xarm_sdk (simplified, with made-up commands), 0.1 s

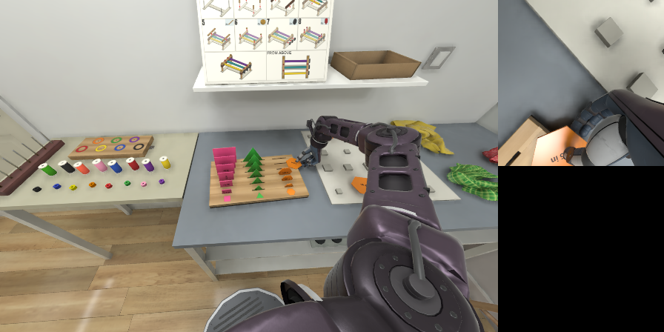R 472 -485 27, 24 64 -72, -26 -67 -69, 20, tips 13 23 105, 20 54 105, 5 56 105, -8 34 56, -18 33 51. Base. Head -28 47. Camera 121 -41 558, 60 -32 -73, -47 -88 0
arm.set_servo_cartesian([471.6, -485.2, 27.4, -136.4, 0.4, -21.1])
arm.set_gripper_position(209)
arm.move_thumb(12.9, 22.8, 104.6)
arm.move_index(19.8, 54.4, 105.3)
arm.move_middle(5.2, 56.2, 104.9)
arm.move_ring(-8.4, 33.8, 55.9)
arm.move_little(-18.1, 32.7, 50.7)
base.move(0.0, 0.0, 0.0)
head.move(-28.0, 46.9)

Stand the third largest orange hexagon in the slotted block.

arm.set_servo_cartesian([474.6, -477.7, 24.2, -136.4, 0.4, -21.1])
arm.set_gripper_position(156)
arm.move_thumb(12.9, 24.9, 104.1)
arm.move_index(19.9, 53.1, 105.3)
arm.move_middle(5.2, 54.3, 104.9)
arm.move_ring(-8.4, 33.8, 55.3)
arm.move_little(-18.0, 32.7, 50.0)
base.move(-0.1, -0.2, 0.0)
head.move(-28.1, 46.9)
